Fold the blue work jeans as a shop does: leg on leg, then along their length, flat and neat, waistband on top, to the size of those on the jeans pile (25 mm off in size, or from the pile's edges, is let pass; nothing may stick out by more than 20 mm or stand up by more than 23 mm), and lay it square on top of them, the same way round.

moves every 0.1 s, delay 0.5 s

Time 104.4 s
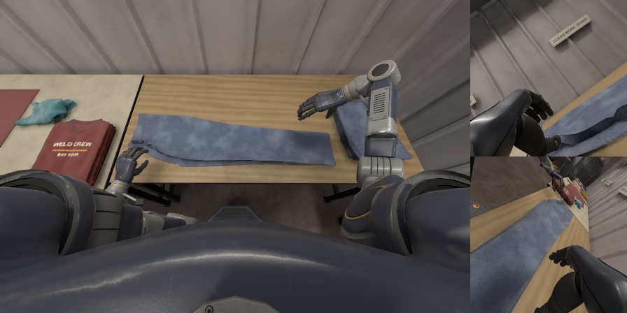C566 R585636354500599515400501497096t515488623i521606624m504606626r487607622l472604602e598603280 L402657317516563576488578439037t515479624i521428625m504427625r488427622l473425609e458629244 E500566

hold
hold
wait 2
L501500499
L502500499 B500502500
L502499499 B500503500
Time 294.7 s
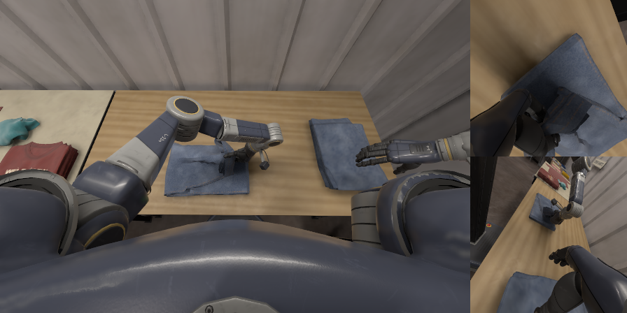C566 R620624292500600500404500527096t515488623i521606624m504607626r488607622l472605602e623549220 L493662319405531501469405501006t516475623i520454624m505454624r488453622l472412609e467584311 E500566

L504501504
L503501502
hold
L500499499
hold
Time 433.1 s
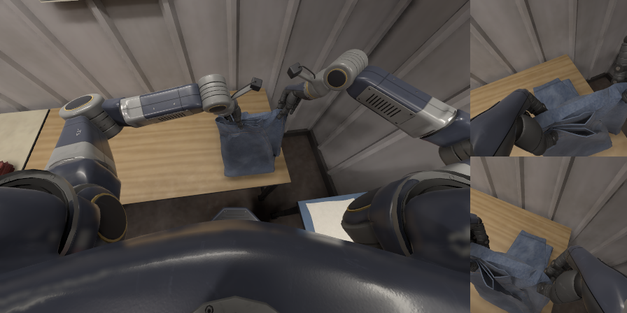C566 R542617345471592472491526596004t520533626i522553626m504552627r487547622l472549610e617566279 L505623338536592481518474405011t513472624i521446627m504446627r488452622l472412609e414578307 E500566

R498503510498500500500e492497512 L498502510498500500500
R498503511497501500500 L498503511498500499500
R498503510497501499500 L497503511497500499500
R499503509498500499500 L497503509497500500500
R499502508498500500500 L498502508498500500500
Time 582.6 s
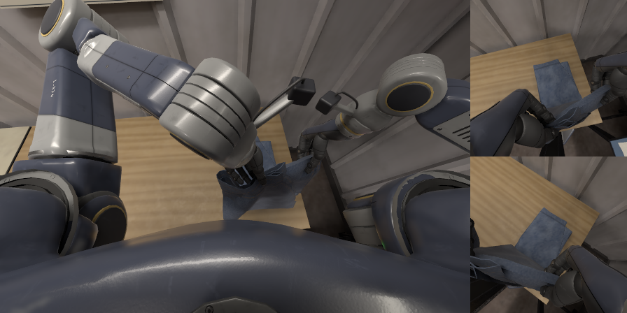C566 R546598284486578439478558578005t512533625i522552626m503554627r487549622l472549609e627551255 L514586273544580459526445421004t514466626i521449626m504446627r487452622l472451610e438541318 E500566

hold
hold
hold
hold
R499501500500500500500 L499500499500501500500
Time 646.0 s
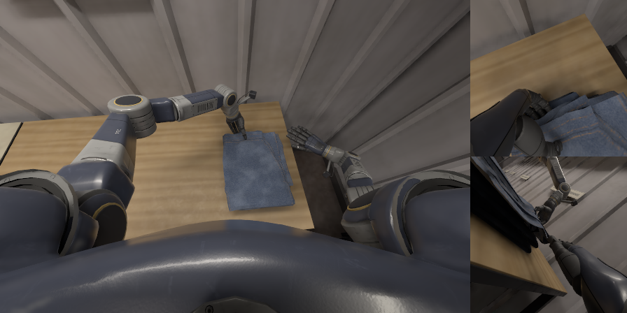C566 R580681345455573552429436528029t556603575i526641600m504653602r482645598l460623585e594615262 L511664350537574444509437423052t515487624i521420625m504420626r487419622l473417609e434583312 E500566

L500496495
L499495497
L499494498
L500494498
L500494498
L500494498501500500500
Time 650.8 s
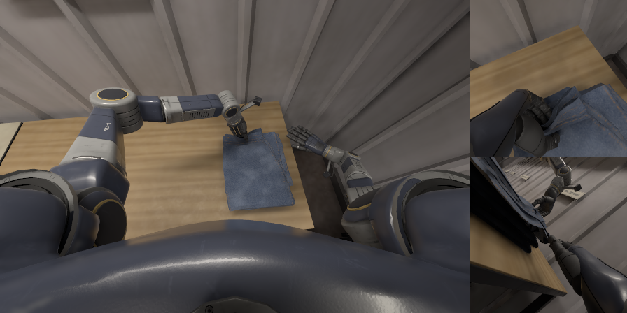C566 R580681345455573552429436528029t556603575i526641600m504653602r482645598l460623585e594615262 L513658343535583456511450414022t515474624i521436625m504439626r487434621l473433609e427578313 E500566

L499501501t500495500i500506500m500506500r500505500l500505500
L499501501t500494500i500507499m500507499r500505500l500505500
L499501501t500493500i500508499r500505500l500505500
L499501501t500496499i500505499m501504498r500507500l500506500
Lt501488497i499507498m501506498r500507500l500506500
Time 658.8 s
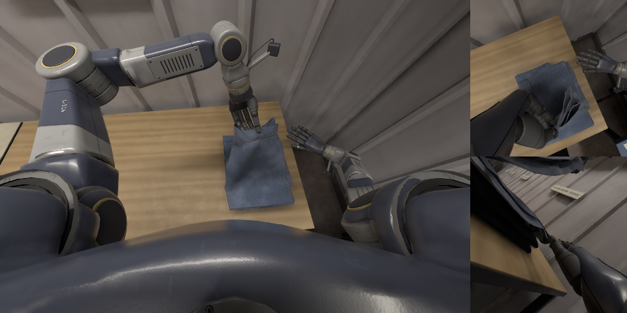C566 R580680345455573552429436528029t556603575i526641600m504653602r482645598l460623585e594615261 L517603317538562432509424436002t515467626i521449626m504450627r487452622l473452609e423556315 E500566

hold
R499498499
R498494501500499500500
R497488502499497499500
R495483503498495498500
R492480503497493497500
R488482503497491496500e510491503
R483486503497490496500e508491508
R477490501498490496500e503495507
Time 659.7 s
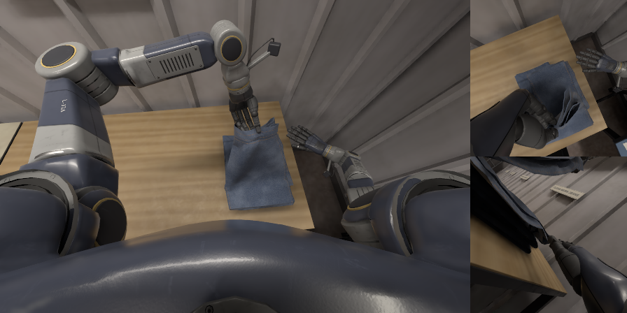C566 R579679346454573551428436527029t556603575i526641600m504653602r482645598l460623585e594614261 L517603317538562431508424436002t515467626i521449626m504450627r487452622l473452609e423556315 E500566

R471493499498491496500e500498504
R469495497498492496500e499500502
R469496496499492497500e498500503
R469497496499493498500
R469497496499493498500
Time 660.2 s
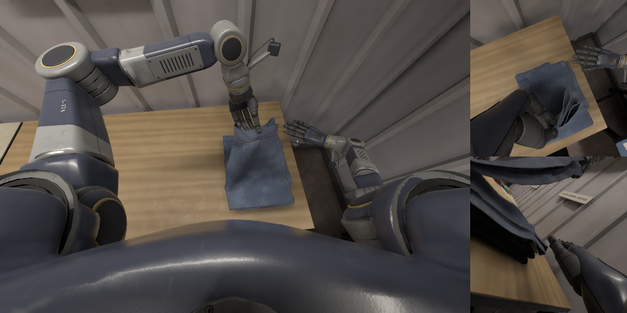C566 R573671348452579539421442519029t556603575i526641600m504653602r482645598l460623585e598611262 L517603317538562431508424436002t515467626i521449626m504450627r487452622l473452609e423556315 E500566

R469498496499494498500
R469499496499495498500
R470500496499495498500e497500507
R470501496500495498500e497500508
R470501496500496499500e494502507
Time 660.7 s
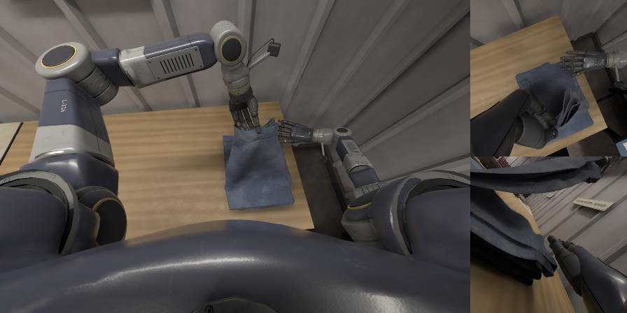C566 R556669346452583529415448508029t556603575i526641600m504653602r482645598l460623585e597612263 L517603317538562431508424436002t515467626i521449626m504450627r487452622l473452609e423556315 E500566

R470502496500496499500e493503507
R472502496500497499500e493502507
R475502496500498500500
R481502497500498500500
R487502497
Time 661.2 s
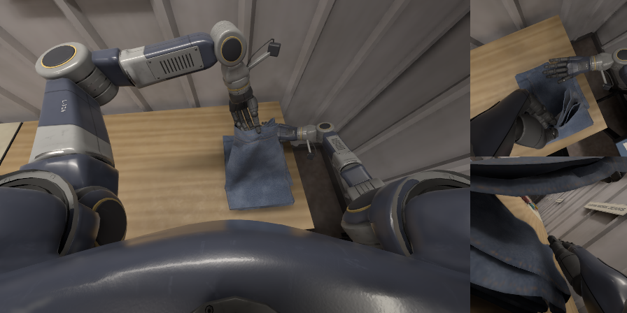C566 R540670344453585523412452500029t556603575i526641600m504653602r482645598l460623585e595613265 L517603317538562431508424436002t515467626i521449626m504450627r487452622l473452609e423556315 E500566

R493501498
hold
hold
hold
hold
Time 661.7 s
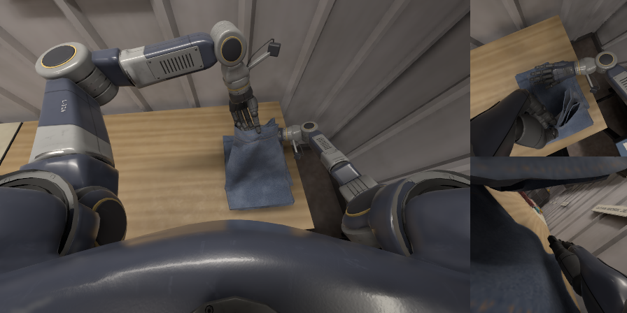C566 R527671343453586520412453496029t556603575i526641600m504653602r482645598l460623585e591614268 L517604317538562431508424436002t515467626i521449626m504450627r487452622l473452609e423556315 E500566

hold
R500501499
R500503498
R500504498500500499500
R501504499
R500504499
R500504499
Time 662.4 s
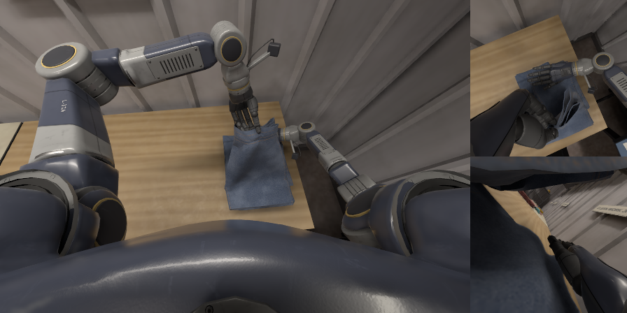C566 R526672343453586520412452496029t556603575i526641600m504653602r482645598l460623585e591615268 L517604317538562431508424436002t515467626i521449626m504450627r487452622l473452609e423556315 E500566

R500504499
R499504500
R499503501
R499503502
R499502503
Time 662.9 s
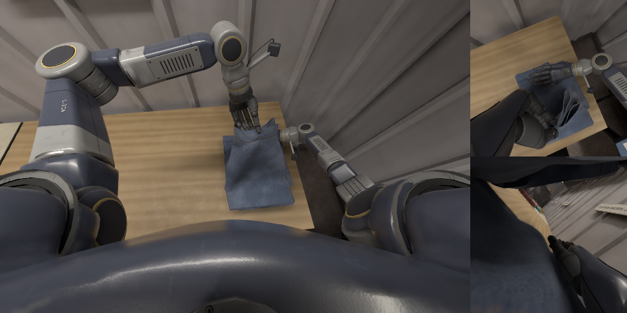C566 R526675343453586520412453496029t556603575i526641600m504653602r482645598l460623585e590615268 L517604317538562431508424436002t515467626i521449626m504450627r487452622l473452609e423556315 E500566

R499501504
R500501504
R499501503
R499501503
R499501503
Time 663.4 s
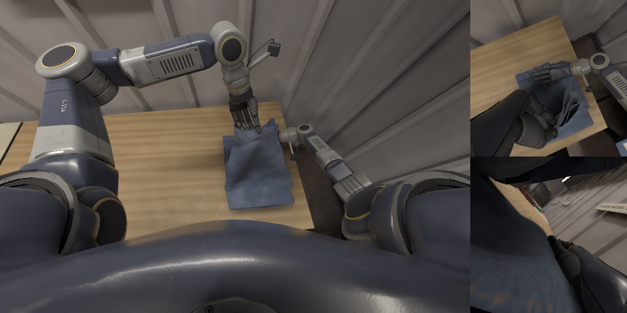C566 R526677344453586520412453496029t556603575i526641600m504653602r482645598l460623585e589615270 L517604317538562431508424436002t515467626i521449626m504450627r487452622l473452609e423556315 E500566

R499501503
R499501503
R499500502t500501499
hold
hold
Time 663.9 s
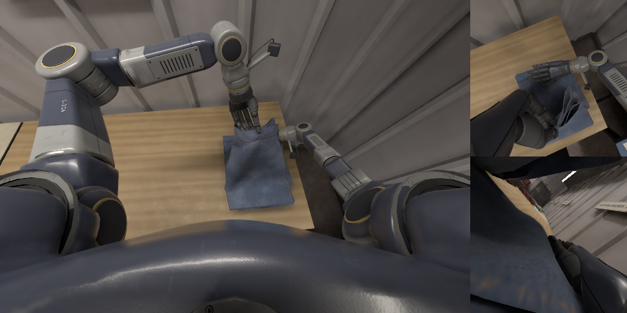C566 R526678347453586520412453496029t556603575i526641600m504653602r482645598l460623585e587614273 L517604317538562431508424436002t515467626i521449626m504450627r487452622l473452609e423556315 E500566

Rt501500500
hold
Rt499500501
Rt497501501
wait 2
Rt502499500
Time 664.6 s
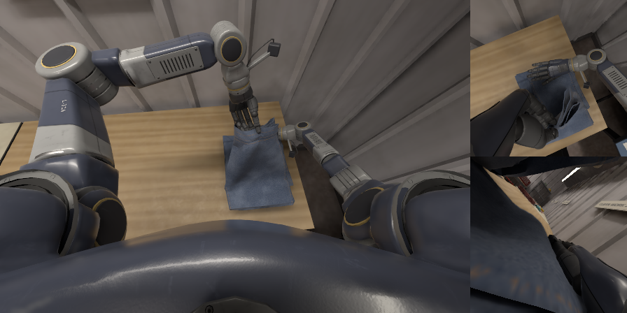C566 R525678348453586520412453496028t556604574i526641600m504653602r482645598l460623585e587614275 L517604317538562431508424436002t515467626i521449626m504450627r487452622l473452609e423556315 E500566

Rt501500500
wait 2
Rt501500500
R499496498t499500500
R500491498t499500500
R502486499501500500500e509496499
R505480500
R512479501502500500500
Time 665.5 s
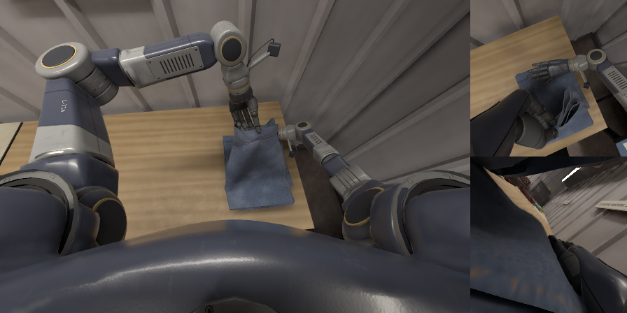C566 R525678348453586520412453496028t556604574i526641600m504653602r482645598l460623585e587614275 L517604317538562431508424436002t515467626i521449626m504450627r487452622l473452609e423556315 E500566

R521484504505501499500
R527488506507502499500
R528491507508502499500
R528493507508502498500e508495497
R528494507508502498500e508494498
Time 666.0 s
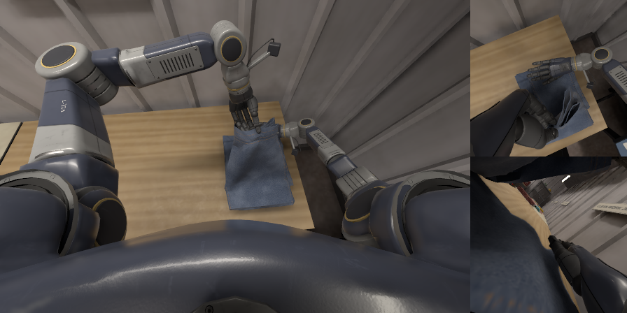C566 R530669348454586523412454495028t555604574i526641600m504653602r482645598l460623585e591612272 L517603317538562431508424436002t515467626i521449626m504450627r487452622l473452609e423556315 E500566

R528494507509502498500e506497498
R528495508509502498500e505498499
R529496508509502498500e504497501
R528498508509502498500e503497502
R528500509510502498500
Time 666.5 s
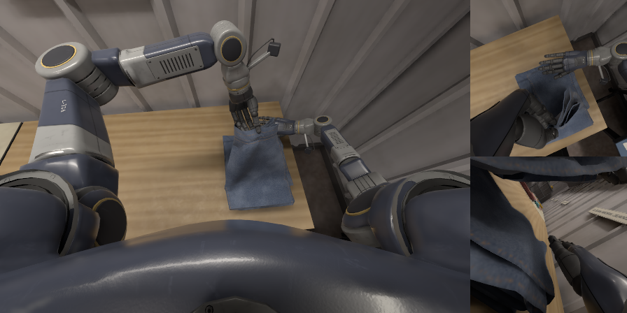C566 R544666353457583536410457492028t555604574i526641600m504653602r482645598l460623585e596611268 L517604317538562431508424436002t515467626i521449626m504450627r487452622l473452609e423556315 E500566

R527501510510502497500
R526502510510502497500
R526505511510503497500
R520511509508502498500
R509518505
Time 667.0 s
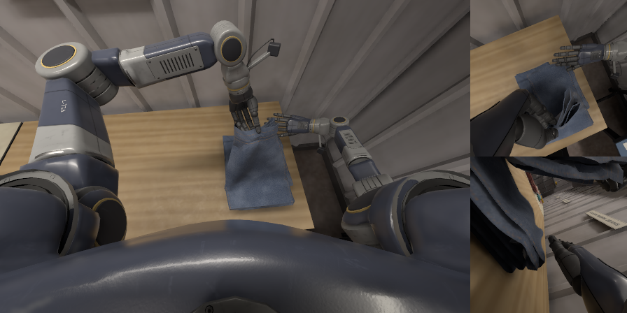C566 R561664359461576552408462488028t555604574i526641600m504653602r482645598l460623585e598609267 L517603317538562431508424436002t515467626i521449626m504450627r487452622l473452609e423556315 E500566

R501520502
R499516501
R499509499
R499503498
hold
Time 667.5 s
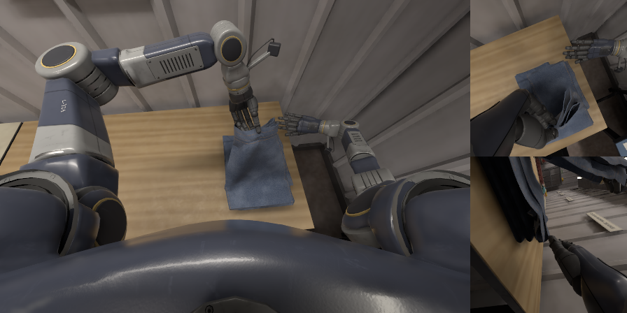C566 R573669365466569564407467485028t555604574i526641600m504653602r482645598l460623585e596608274 L517603317538562431508424436002t515467626i521449626m504450627r487452622l473452609e423556315 E500566

hold
hold
hold
R498499499
R496499499
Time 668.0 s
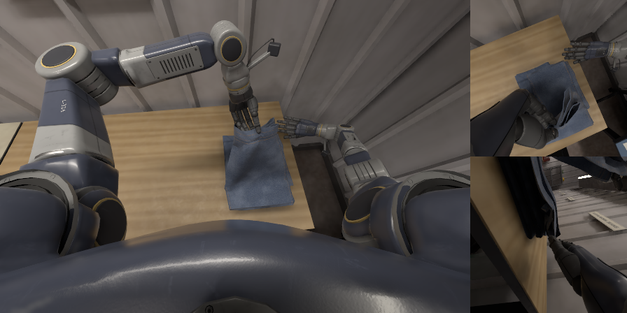C566 R573674365466569564407467485029t555604574i526642600m504653602r482645598l460623585e593608278 L517603317538562431508424436002t515467626i521449626m504450627r487452622l473452609e423556315 E500566

R494500499
R493500499
R493499499
R494499498500501499500
R494499498
R493499498
R493499499e501498502
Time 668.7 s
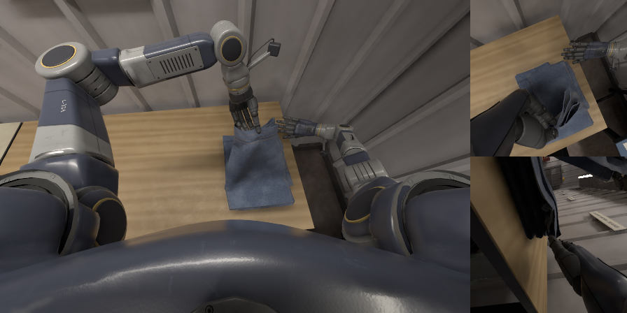C566 R571675365466569564407467486029t555604574i526642599m504653602r482645598l460623585e593608277 L517603317538562431508424436002t515467626i521449626m504450627r487452622l473452609e423556315 E500566

R494499499e501498502
R494498498
R493499498
R494499498
R494499498
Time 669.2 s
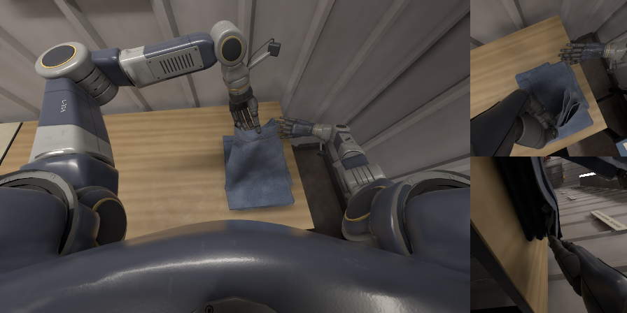C566 R568675365467569564406468486029t555604574i526642599m504653602r482645598l460623585e593610275 L517603317538562431508424436002t515467626i521449626m504450627r487452622l473452609e423556315 E500566

R494499498
R493498498
R495498498
R497499498
hold
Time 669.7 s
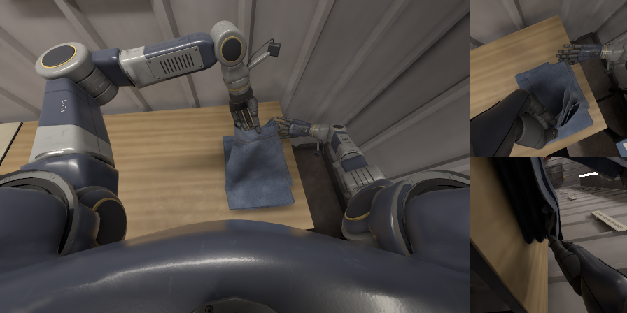C566 R565675365467569564406468486029t555604574i526642599m504653602r482645598l460623585e593611273 L517603317538562431508424436002t515467626i521449626m504450627r487452622l473452609e423556315 E500566

hold
hold
R498498499
R497496500499500501500
R495496500
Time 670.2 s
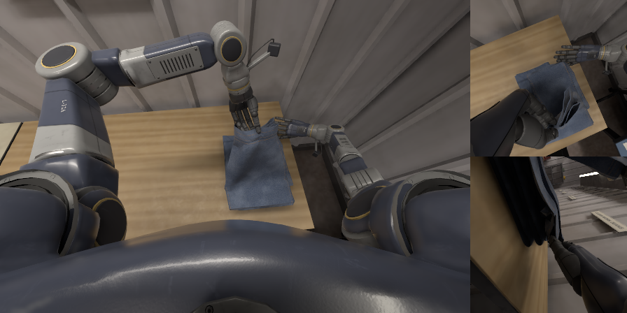C566 R563675365467569564406468486029t555604574i526642599m504653602r482645598l460623585e592611272 L517603317538562431508424436002t515467626i521449626m504450627r487452622l473452609e423556315 E500566

R494496501500499500500
R494497500
R494497500
R494498500500499500500
R494498501501498500500
R495497501501498500500
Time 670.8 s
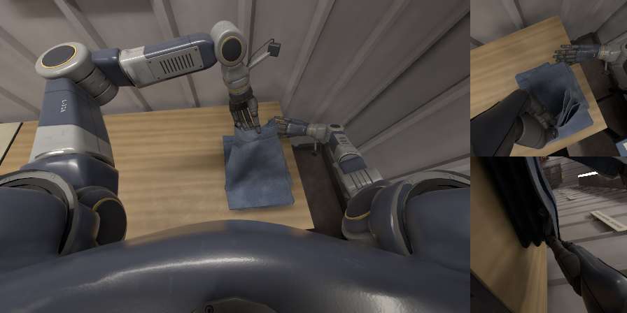C566 R561674365466570563407467486029t555604574i526642599m504653602r482645598l460623585e592611273 L517603317538562431508424436002t515467626i521449626m504450627r487452622l473452609e423556315 E500566

R494498501500497500500
R494498501500497500500
R494498500501498500500
R494498500501498500500
R493498500
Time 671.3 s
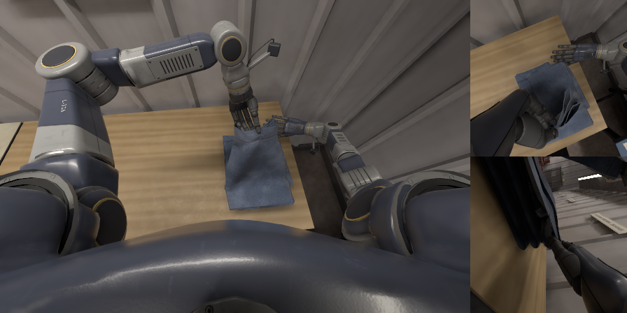C566 R559673366464569563407467483029t555604574i526642599m504653602r482645598l460623585e591611274 L517603317538562431508424436002t515467626i521449626m504450627r487452622l473452609e423556315 E500566

R493498500500499500500
R493499500500498499500t500500499
R494499500501498499500
R494499500501498500500
R494499500
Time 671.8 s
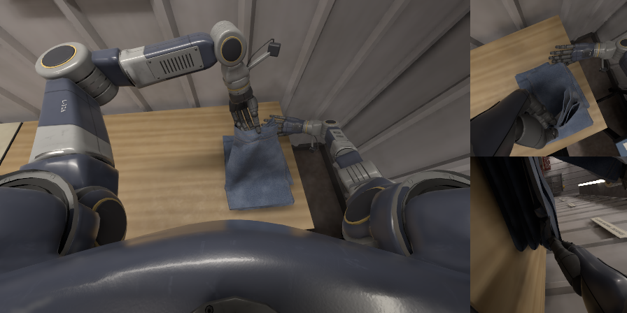C566 R556673367461569562408467479029t555604574i526642599m504653602r482645598l460623585e590610277 L517603317538562431508424436002t515467626i521449626m504450627r487452622l473452609e423556315 E500566

R494498500500499500500t499501500
R495498499500499500500
R497499499t498501500
Rt497501501
hold
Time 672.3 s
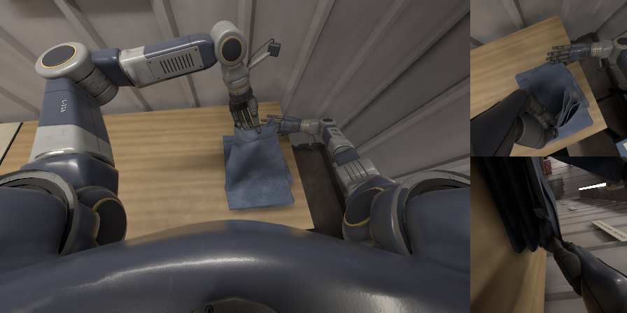C566 R553673368459568561409468475029t556604574i526642599m504653602r482645598l460623585e589610280 L517603317538562431508424436002t515467626i521449626m504450627r487452622l473452609e423556315 E500566

hold
Rt498500500
R499499499
R499499501t499500500
R498499502
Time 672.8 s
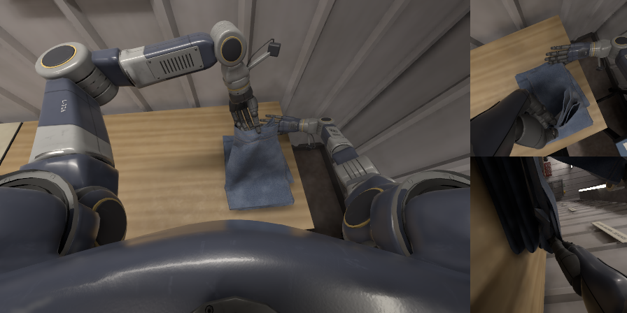C566 R551673368459568560409467474028t554605574i526642599m504653602r482645598l460623585e588609280 L517603317538562431508424436002t515467626i521449626m504450627r487452622l473452609e423556315 E500566

R498499503t500499500
R499499503501500499500t499500500
R499499502
R499498502t498501500
R499498503t496501500
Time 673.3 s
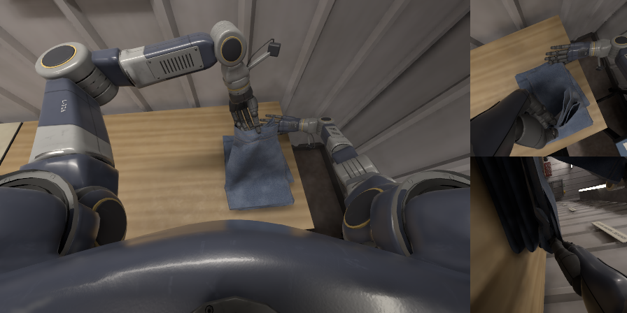C566 R551673369459568560409467474028t554604574i526643598m504653602r482645598l460623585e588609281 L517603317538562431508424436002t515467626i521449626m504450627r487452622l473452609e423556315 E500566

R498499503t497501500
R498499503
R499499502t498501500
hold
Rt498500501
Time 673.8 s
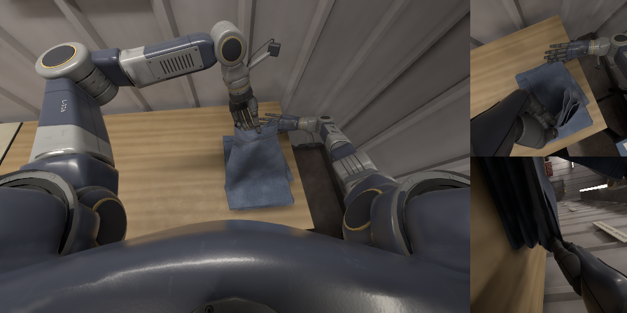C566 R551673371459568561409468474029t553604574i526643598m504653602r482645598l460623585e587608284 L517603317538562431508424436002t515467626i521449626m504450627r487452622l473452609e423556315 E500566

R499499499t499500501
hold
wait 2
R502500498t498500500i501502498
R504500498
R504500498i500502497
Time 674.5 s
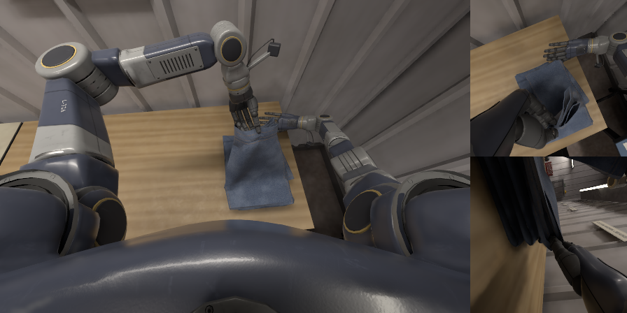C566 R551673372459568561409468474028t553605575i526643598m504653602r482645598l460623585e586607286 L517603317538562431508424436002t515467626i521449626m504450627r487452622l473452609e423556315 E500566

R504500497i500501499
R504499497t498501500i500499501
R504499497500501500500t500501500
R504499497499502500500t502500500i500499501
R505500497t504499500
R505499498500501500500
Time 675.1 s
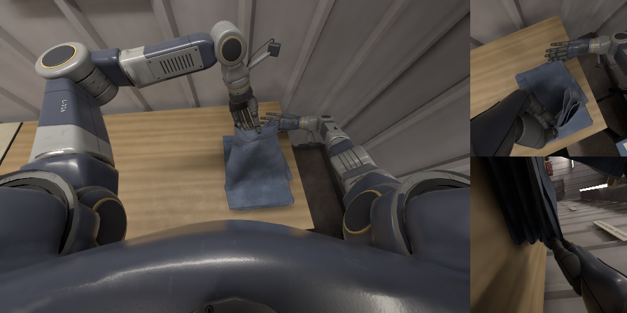C566 R553674372459568561409468474030t552604574i527645595m504653602r482645598l460623585e586607287 L517603317538562431508424436002t515467626i521449626m504450627r487452622l473452609e423556315 E500566

R504499498500502500500
R504500498t501499500
R504499498500502500500
R504498498500502500500t500500499
R504499497t500501500
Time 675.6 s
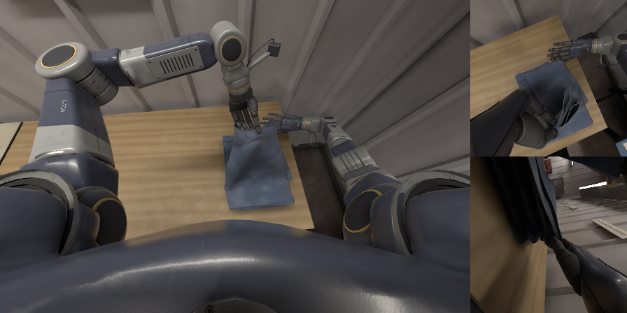C566 R556674371460568561408468476029t555604575i527644597m504653602r482645598l460623585e586607286 L517603317538562431508424436002t515467626i521449626m504450627r487452622l473452609e423556315 E500566

R502499498500501500500
hold
hold
hold
hold
